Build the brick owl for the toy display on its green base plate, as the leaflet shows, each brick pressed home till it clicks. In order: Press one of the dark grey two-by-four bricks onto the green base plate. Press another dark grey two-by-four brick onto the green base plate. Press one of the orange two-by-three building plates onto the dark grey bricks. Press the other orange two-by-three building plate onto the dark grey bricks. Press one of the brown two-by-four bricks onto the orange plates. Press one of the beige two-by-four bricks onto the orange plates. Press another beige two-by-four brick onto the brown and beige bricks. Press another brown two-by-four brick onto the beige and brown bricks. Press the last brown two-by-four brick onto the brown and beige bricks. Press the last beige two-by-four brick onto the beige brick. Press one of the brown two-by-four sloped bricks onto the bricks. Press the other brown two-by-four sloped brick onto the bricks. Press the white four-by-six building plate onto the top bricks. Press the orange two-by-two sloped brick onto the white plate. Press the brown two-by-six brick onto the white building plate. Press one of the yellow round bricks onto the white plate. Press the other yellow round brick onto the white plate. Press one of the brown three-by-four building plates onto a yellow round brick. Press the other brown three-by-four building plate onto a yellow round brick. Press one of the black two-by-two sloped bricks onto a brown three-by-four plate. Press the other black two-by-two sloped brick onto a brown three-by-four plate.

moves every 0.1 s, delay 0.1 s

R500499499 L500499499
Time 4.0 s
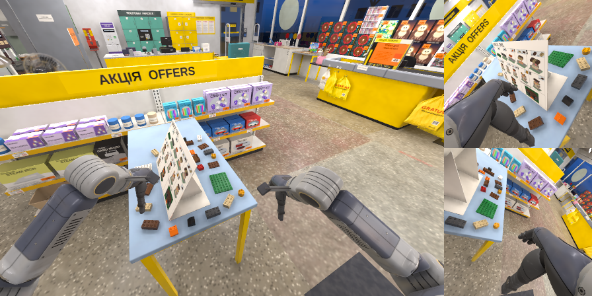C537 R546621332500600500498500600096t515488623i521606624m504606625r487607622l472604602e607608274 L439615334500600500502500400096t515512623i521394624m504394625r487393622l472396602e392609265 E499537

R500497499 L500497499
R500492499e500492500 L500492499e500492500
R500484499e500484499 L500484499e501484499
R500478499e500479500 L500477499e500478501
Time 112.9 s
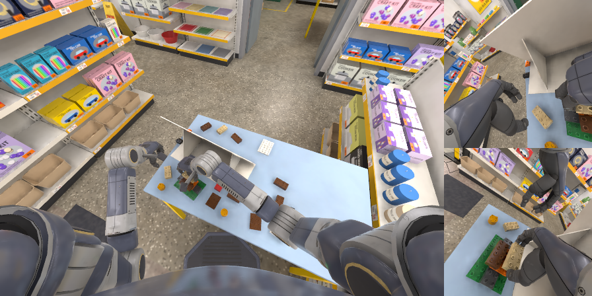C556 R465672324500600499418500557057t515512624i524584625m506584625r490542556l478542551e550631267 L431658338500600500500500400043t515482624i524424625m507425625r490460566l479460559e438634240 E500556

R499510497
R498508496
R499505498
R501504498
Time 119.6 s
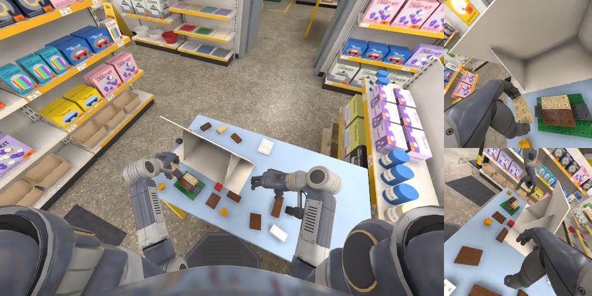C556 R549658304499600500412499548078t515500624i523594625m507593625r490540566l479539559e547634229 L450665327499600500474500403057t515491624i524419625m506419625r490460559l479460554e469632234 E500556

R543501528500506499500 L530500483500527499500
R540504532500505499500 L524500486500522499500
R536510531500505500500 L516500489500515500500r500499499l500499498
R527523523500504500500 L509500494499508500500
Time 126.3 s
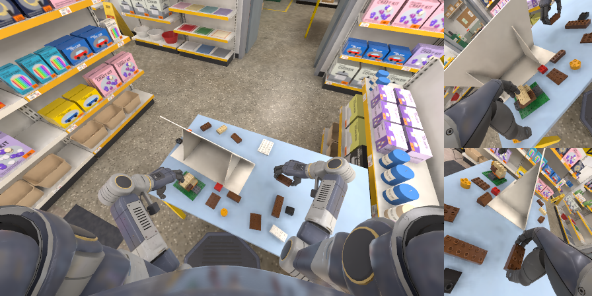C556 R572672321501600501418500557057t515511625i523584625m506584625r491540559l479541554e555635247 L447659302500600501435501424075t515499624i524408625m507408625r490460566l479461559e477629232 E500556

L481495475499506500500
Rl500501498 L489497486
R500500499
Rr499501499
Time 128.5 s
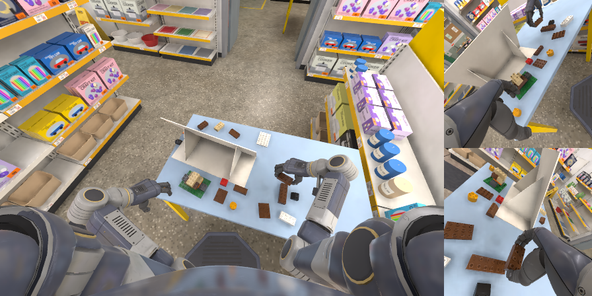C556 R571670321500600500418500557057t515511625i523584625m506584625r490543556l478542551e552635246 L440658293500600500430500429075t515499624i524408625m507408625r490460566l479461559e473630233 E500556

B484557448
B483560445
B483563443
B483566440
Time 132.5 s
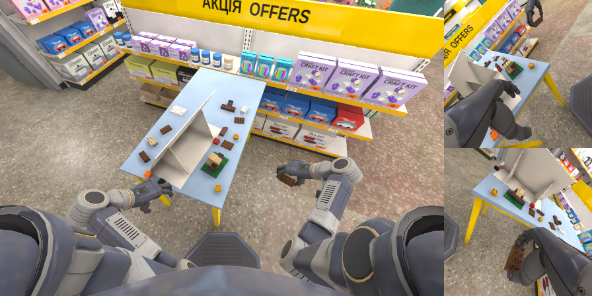C556 R576669318501600501418500557057t514511624i524583625m507584625r490543556l478542551e560635243 L445658290501600500430500429075t515499624i524408625m507408625r490460566l479461559e484628229 E500556

Rt504538491
B502500500
B501503497
B500504495
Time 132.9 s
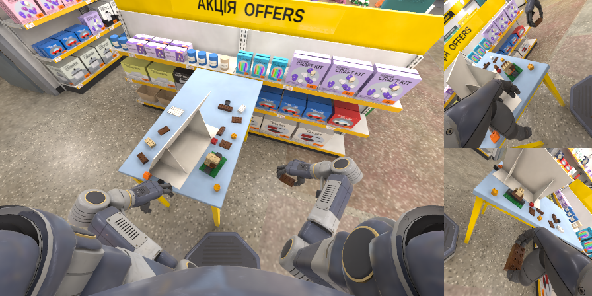C557 R574670318500600500418500557057t514511624i524583625m507584625r490543556l478542551e558635243 L444658290500600499430500429075t515499624i524408625m507408625r490460566l479461559e481628229 E500556

B500505494
B500506493
B500507491
B500507490
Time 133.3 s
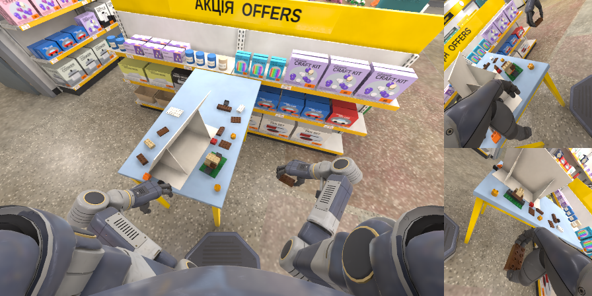C556 R574670318501600500418500557057t514511624i524583625m507584625r490543556l478542551e558635243 L444658290500600500430500429075t515499624i524408625m507408625r490460566l479461559e482628229 E500556

Rt505538490 B500507490
B500508489
B500509488
B500510487
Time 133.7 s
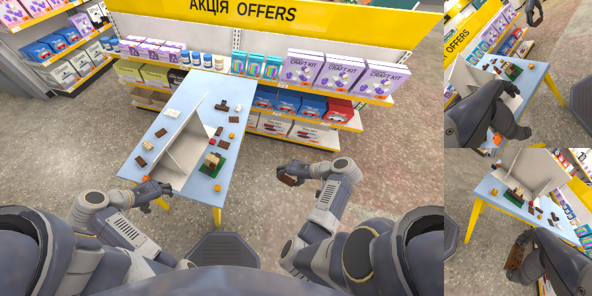C557 R574670318501600500418500557057t515511625i524583625m507584625r490543556l478542551e558635243 L444658290500600500430500429075t515499624i524408625m507408625r490460566l479461559e482628229 E500556

B500510487
B500509487
B500508487
B500509487
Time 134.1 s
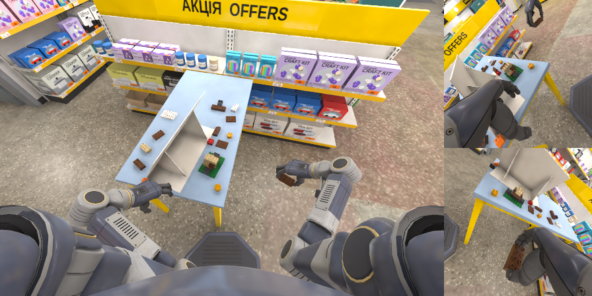C556 R573670320500600501418500557057t516511624i524584625m507584625r490543556l478542551e556635246 L442657292500600500430500429075t515499624i524408625m507408625r490460566l479461559e478629232 E500556

B500510486
B501511485
B501511486
B500511487
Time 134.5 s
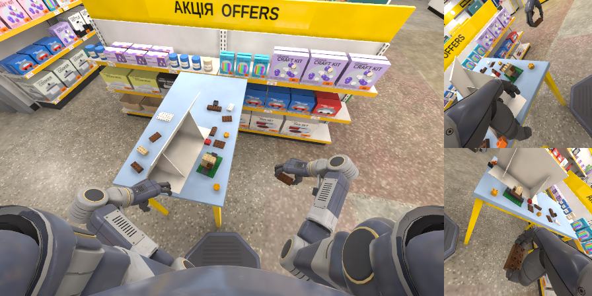C556 R571670321500600500418500557057t516511624i524584625m507584625r490543556l478542551e555635248 L440658293500600500430500429075t515499624i524408625m507408625r490460566l479461559e475630234 E500556

B500510487
B500510487
B500509489
B500508490
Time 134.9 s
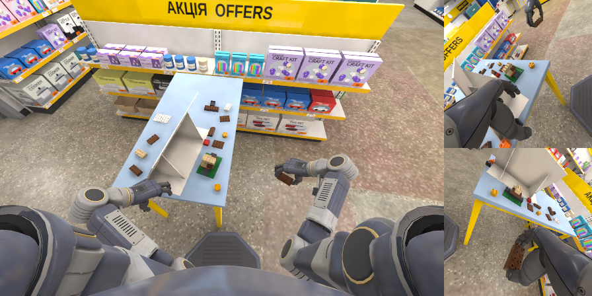C556 R571670321500600500418500557057t516511624i524584625m507584625r490543556l478542551e555635247 L441658293500600500430500429075t515499624i524408625m507408625r490460566l479461559e475630234 E500556

B501506491
B500506491
Rt502538491 B500505493
B500504494
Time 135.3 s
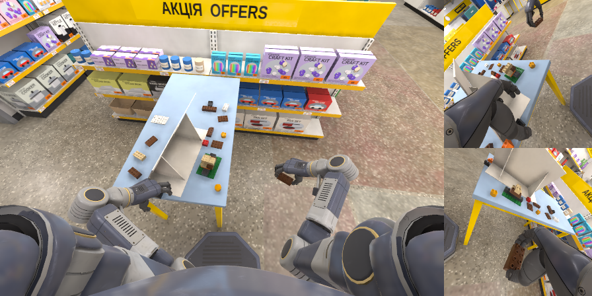C556 R571670321500600500418500557057t516511624i524584625m507584625r490543556l478542551e555635247 L441658293500600500430500429075t515499624i524408625m507408625r490460566l479461559e476630233 E500556

B500503496
B500503497
B500502498
hold
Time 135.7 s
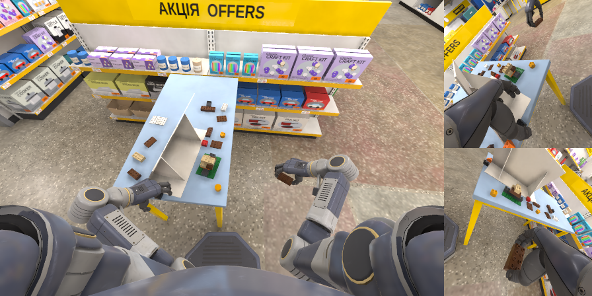C556 R571670321500600500418500557057t515511625i524583625m507584625r490543556l478542551e555635247 L441658293500600500430500429075t515499624i524408625m507408625r490460566l479461559e476630233 E500556

hold
B500501499
B500501498
B500502497
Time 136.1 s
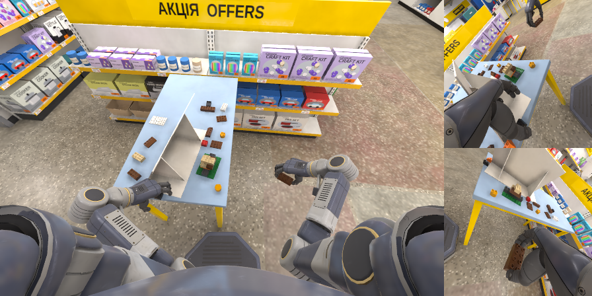C556 R571670321500600500418500557057t515511625i524583625m507584625r490543556l478542551e555635247 L441658293500600500430500429075t515499624i524408625m507408625r490460566l479461559e475630233 E500556

B500502497
B500503497
B500503496
B500503495
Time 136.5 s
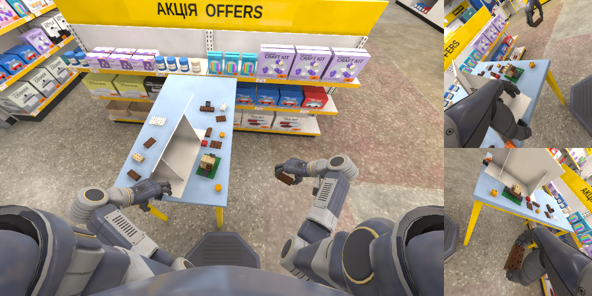C556 R571670321500600500418500557057t515511625i524583625m507584625r490543556l478542551e555635247 L441658293500600500430500429075t515499624i524408625m507408625r490460566l479461559e476630233 E500556

B500503495
B500504495
B500505494
B500505494
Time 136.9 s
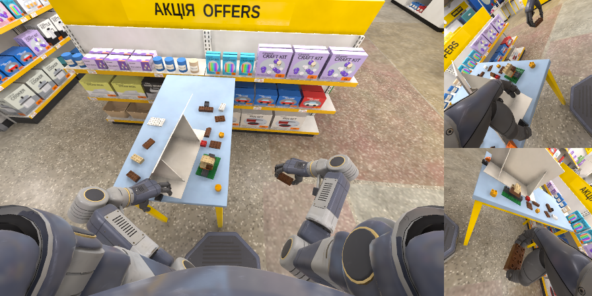C556 R571670321500600500418500557057t515511625i524583625m507584625r490543556l478542551e555635247 L441658293500600500430500429075t515499624i524408625m507408625r490460566l479461559e475630233 E500556

B500505494
B500505493
B500505493
B500505493
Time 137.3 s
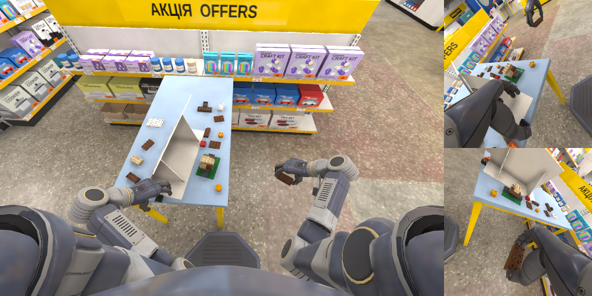C556 R571670321500600500418500557057t515511625i524583625m507584625r490543556l478542551e555635247 L441658293500600500430500429075t515499624i524408625m507408625r490460566l479461559e476630233 E500556

Ll500500501 B500505493
B500505493
B501505493
B501505493
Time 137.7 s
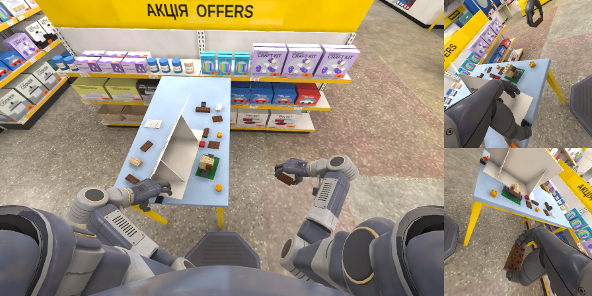C556 R571670321500600500418500557057t515511625i524583625m507584625r490543556l478542551e555635247 L441658293500600500430500429075t515499624i524408625m507408625r490460566l479461560e476630234 E500556

Ll500501500 B500505493
B500505494
B500505494
Ll501500500 B500504494
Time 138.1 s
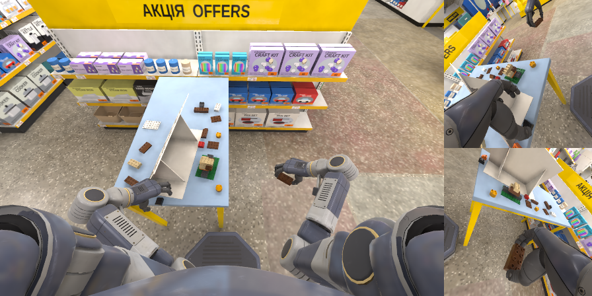C556 R571670321500600500418500557057t515511625i524583625m507584625r490543556l478542551e555635247 L441658293500600500430500429075t515499624i524408625m507408625r490460566l478462560e476630233 E500556

B500504494
B500504495
B500504496
B500503496
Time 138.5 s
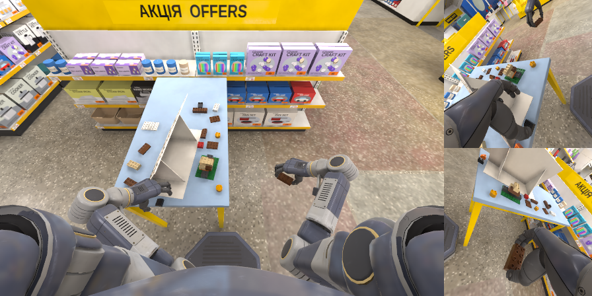C556 R571670321500600500418500557057t515511625i524583625m507584625r490543556l478542551e555635247 L441658293500600500430500429075t515499624i524408625m507408625r490460566l479461560e476630233 E500556

Ll500499500 B500502496
B500502497
B500502498
B500502498
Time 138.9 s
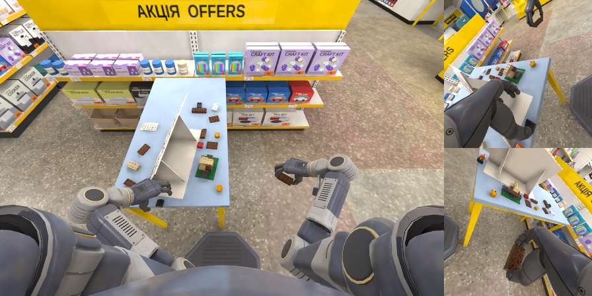C556 R571670321500600500418500557057t515511625i524583625m507584625r490543556l478542551e555635247 L441658293500600500430500429075t515499624i524408625m507408625r490460566l479461560e476630233 E500556

hold
hold
hold
hold
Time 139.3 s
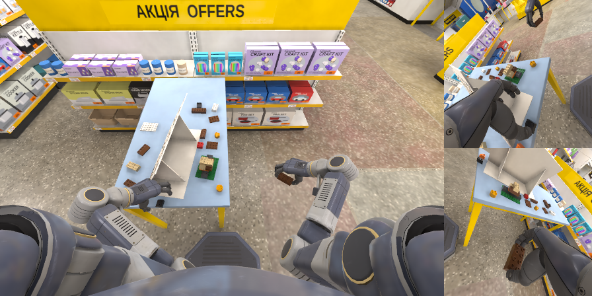C556 R572670321500600500418500557057t515511625i524583625m507584625r490543556l478542551e555635247 L441658293500600500430500429075t515499624i524408625m507408625r490460566l479461560e476630233 E500556

R489497503500499500500 L489500499500491500500t500502500i500498500m500498500
R476494507500497500500 L477500498500481500500l500501500
R464492511500495500500 L467499497500474500500
R456491514500494500500 L460499497500468500500
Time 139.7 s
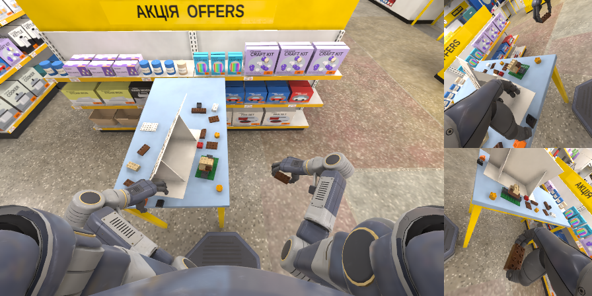C556 R564669323500600500416500554057t515511625i524583625m507584625r490543556l478542551e555635247 L434658293501600500445500417078t515500624i524407625m507407625r490460566l479461560e477629235 E500556

R451491516500494500500 L457500497500465500500
R449493517500494500500 L457500499500465501500e502500511
R448495517501493501500 L461500505500465501500
R448497517501493501500 L466500514500464500500
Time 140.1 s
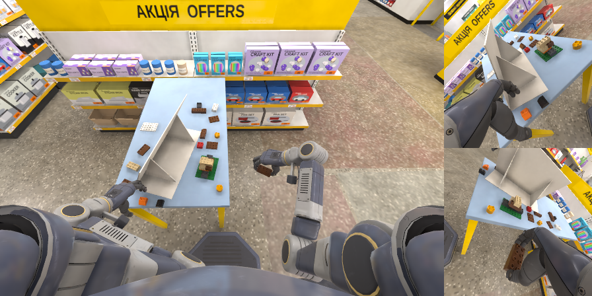C556 R543665331501600500411501546057t515511625i524583625m507584625r490543556l478542551e556635251 L415658292500600500495500400079t515500624i524407625m507407625r490460566l479461560e477630240 E500556

R449499516500493501500 L474500527500464501500
R449499516500494500500 L481501538500465501500
R451499516501494500500 L484507541500467501500
R452500516501494501500 L484515539501468501500e477507500
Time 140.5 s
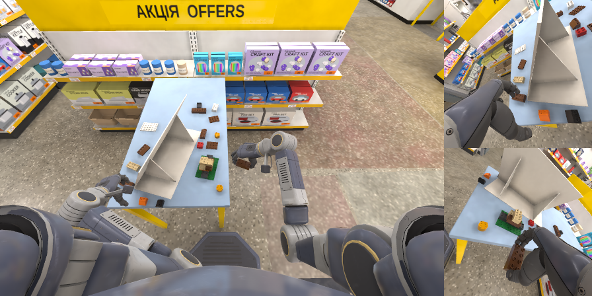C556 R522665337501600499407501537057t515511625i524583625m507584625r490543556l478542551e556634258 L405658303501600499542499409079t515500624i524406625m507407625r490460566l479461560e474631239 E500556

R451500516500494501500 L481524532501468501500e473507502
R450499516500493501500 L477531524500468501500
R452499516501493501500 L479530517500474501500
R455499515501494500500 L484524510501481501500
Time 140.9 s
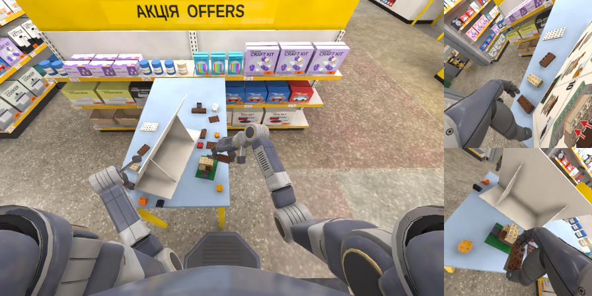C556 R500665345500600499404501527057t515511625i524583625m507584625r490543556l478542551e553630271 L396669317501600499580499440079t515500624i524406625m507407625r490460566l479461560e460634238 E500556

R463498511501496500500 L492514505501488500500
R473498508501497501500 Lt503500501
R486499504500498501500 L502500499
L502499499t504499501
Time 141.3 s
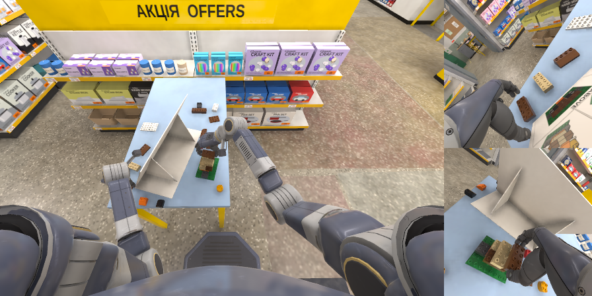C556 R483665350501600500402501520057t515511625i524583625m507584625r490543556l478542551e546623283 L392676320500600500590500457079t513501624i524406625m507407625r490460566l479461560e450635238 E500556

R501500500
Lt503499500
R501499499
hold
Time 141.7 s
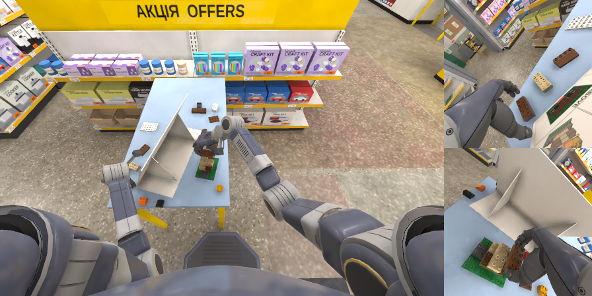C556 R482665351500600500402500520057t515511625i524583625m507584625r490543556l478542551e546623283 L391676320500600500590500456078t515500625i524406625m507407625r490460566l479461560e450635238 E500556

L501499499
L502498499
hold
hold
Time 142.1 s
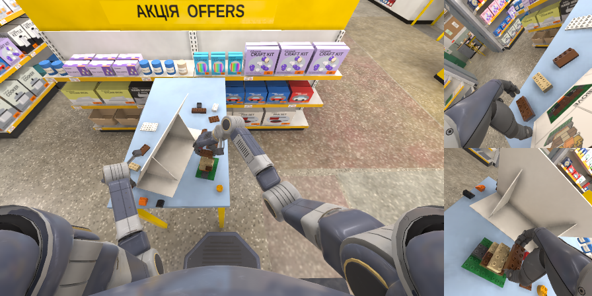C556 R482665351500600500402500520057t515511625i524583625m507584625r490543556l478542551e546623283 L392675320500600500590500456078t516499625i524406625m507407625r490460566l479461560e450635238 E500556

Lt499501500
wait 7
R502500499
hold
hold
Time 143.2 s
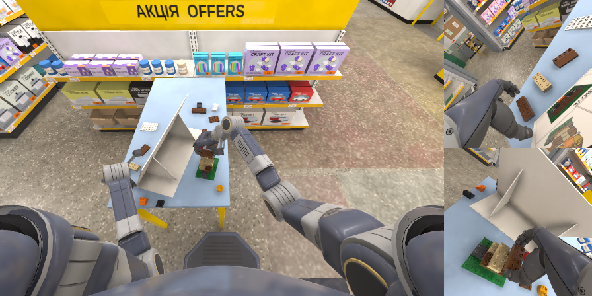C556 R483665351500600500402500520057t515511625i524583625m507584625r490543556l478542551e546624283 L392675320500600500590500456079t516500625i524406625m507407625r490460566l479461560e450635238 E500556

R501499499
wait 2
R502502501500499500500
R504506503501498500500
R504509503
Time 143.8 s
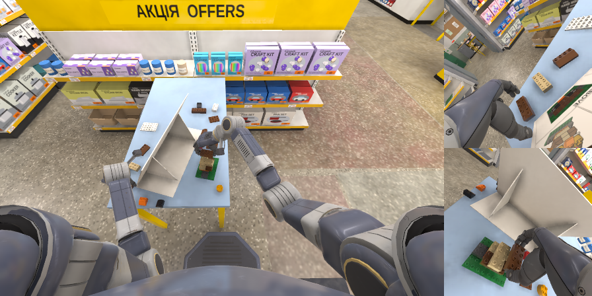C556 R483666351500600500402500519057t515511625i524583625m507584625r490543556l478542551e546623283 L392675320500600500590500456079t516500625i524406625m507407625r490460566l479461560e450635238 E500556

R502511500
R500510497
R499508496
R500506497
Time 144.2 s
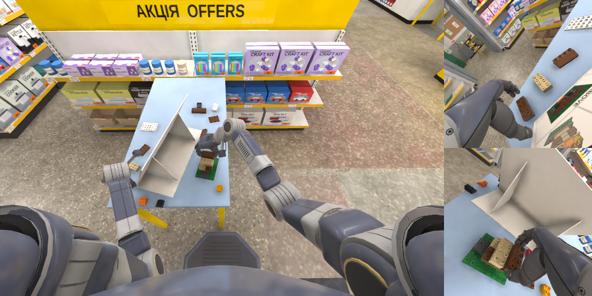C556 R483671351500600500402500518057t515511625i524583625m507584625r490543556l478542551e546624282 L392675320500600500590500456079t516500625i524406625m507407625r490460566l479461560e450635238 E500556

R501504498
R502502498
hold
R501500499
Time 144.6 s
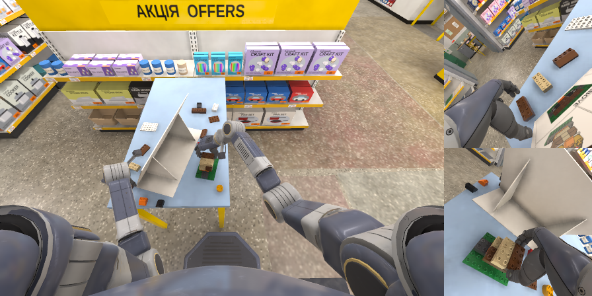C556 R484672351500600501402500518057t515511625i524583625m507584625r490543556l478542551e546624282 L392675320500600500590500456079t516500625i524406625m507407625r490460566l479461560e450635238 E500556

R499500500
R499502499
R501504498
R502507497501500500500
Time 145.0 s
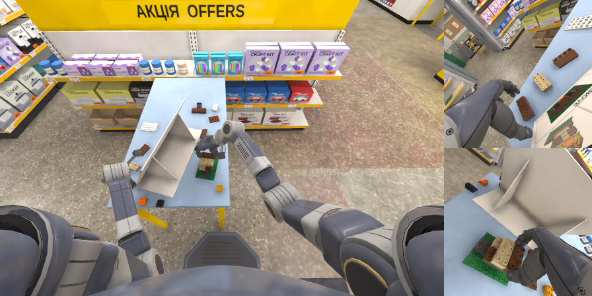C556 R483673351500600501402500518057t515511624i524583625m507584625r490543556l478542551e546624282 L392675320500600500590500456079t516500625i524406625m507407625r490460566l479461560e450635238 E500556

R502511496502500499500
R502514495
R503515494
R503516494
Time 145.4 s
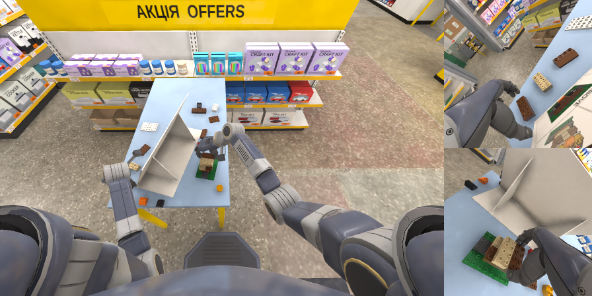C556 R483674352500600504402499519057t514511624i524583625m506584625r490543556l478542551e546625281 L392675321500600500590500457079t516500625i524406625m507407625r490460566l479461560e450635239 E500556

hold
hold
R503511496498499499500t502524496i499488499m500489498 L494505501500497501500
R502507497497499499500t500504500i500498500m500498500 L489512502500493501500
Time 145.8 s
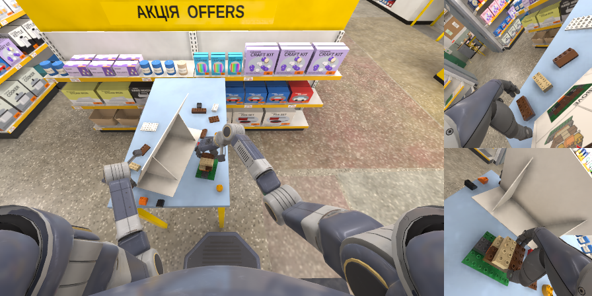C556 R483674352500600504402499519057t514511624i524583625m506584625r490543556l478542551e546625282 L391676321500600500590500457079t516500625i524406625m507407625r490460566l479461560e449635239 E500556

R502503499497499500500t500499500i500501500m500501500 L490517502501494500500
R501499499t500497500i500502500m500502500 L494519501501496500500
R501496499499500500500t500497500i500503500m500503500 L498516500500497500500
R501496499t500493500i500506500m500506500r500499501l500499501 L501512499t500498499i500506500m500505500
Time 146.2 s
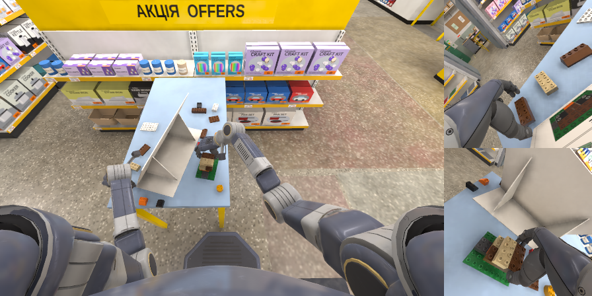C556 R484674351500600500402500518063t514508624i524586625m506586625r490543556l478542551e547624282 L387683321500600500594500465077t515498625i524406625m507407625r490460566l479461560e445635239 E500556

R501495500t501491500i500508500m500508500r500499502 Lt500498499i500507500
R501493499t501494500i500504500m500504500r500498506l500499504 L501502498500501500500t500497499i500507500m500505500
R501486499t501498500r500499504 Lt500495500i500506500m500505500
R501481499t500501500i500499500m500499500r500498507l501499506 Lt500494500i500506500m500505500
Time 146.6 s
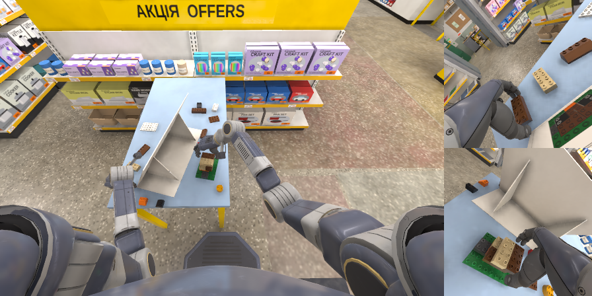C556 R483671351500600500402500518077t515500624i524593625m506593625r490542559l478540553e546624282 L387686321500600500593500465068t515495624i524414625m507412625r490460566l479461560e445635239 E500556

R501486500m500499500r500499505 Lt500494500i500506500m500505500
R501495499r500499504l501499504 Lt500499500i500501500m500505500
Rr500500502 Lm500501500
L501499500t501485500i499507500m500505500r500500499l500499499
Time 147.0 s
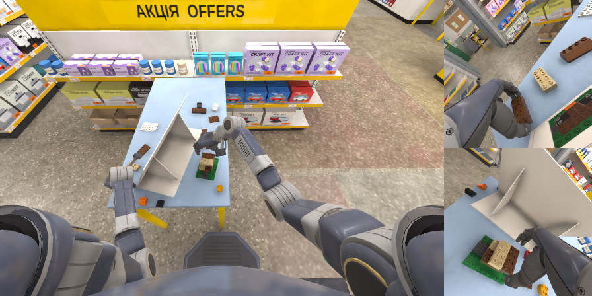C556 R484666351500600500402500518076t515501624i524592625m506592625r490540565l479539559e547624283 L387686321500600500593500464061t515493624i524417625m507417625r490460566l479461560e445635239 E500556

Lt502470496i498514499m499511498r500500497l501500497
R500498499 L501497499t503459491i498520497m499518496
R500490499 L501487498t502462491r500500497l501499497
R501481499 L501474499500501500500t502462491i499522497m500519496r500500497l501499497
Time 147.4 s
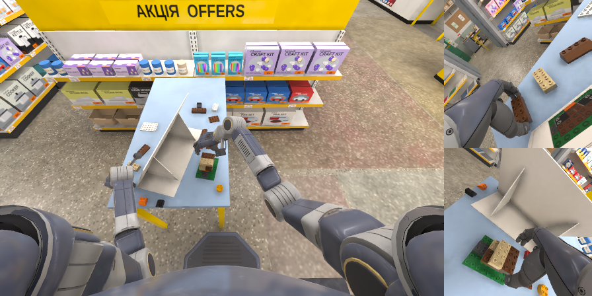C556 R483666351500600500402500518076t515501624i524592625m506592625r490540566l479539559e547623283 L387685321500600500593500464057t515489624i524417625m506417625r490460563l479461557e445635239 E500556

R501478499 L505461501500507501500
R501480499 L511452504500514500500r500500497l500500498
R501488499 L515449505500520500500e491500499
R501496499 L517447507500524500500m499519495r500499497l500500498
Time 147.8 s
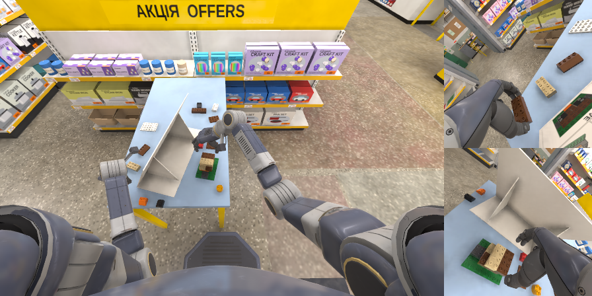C556 R483658351500600500402500518076t515501624i524592625m506592625r490540566l479539559e547623284 L390670322499600500589500454057t515490624i524418625m507417625r490460560l479460555e445635239 E500556

L519447507500526500500
L520447508500527500500
L519448508500526499500t504461491r500499498l500499499e451489508
L519447508500526499500e444483512
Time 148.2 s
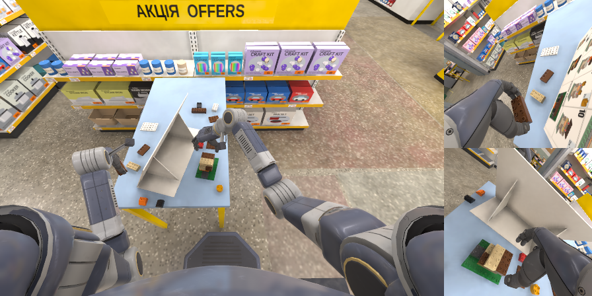C556 R483657351500600500402500518076t515501624i524592625m506592625r490540566l479539559e546622284 L398643326499600500561501421057t514490624i524418625m507417625r490459558l479460553e428632241 E500556

L519447508500526499500e445477518
L519448508500526499500r500498499l500499499e448473523
L519449508500525500500e454470526
L517452507500523500500e462469527
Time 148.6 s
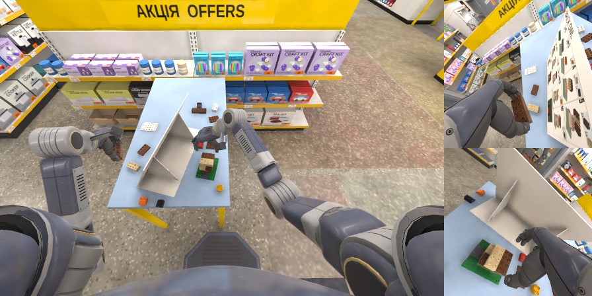C556 R484657351500600500402500518076t515501624i524592625m506592625r490540566l479539559e547622284 L407621330499600500525500403057t515490625i524418625m507417625r490457556l478459551e406621250 E500556

R501499499 L514462506500518499500e472474523
L510472504500513499500
L506484502500507499500
hold
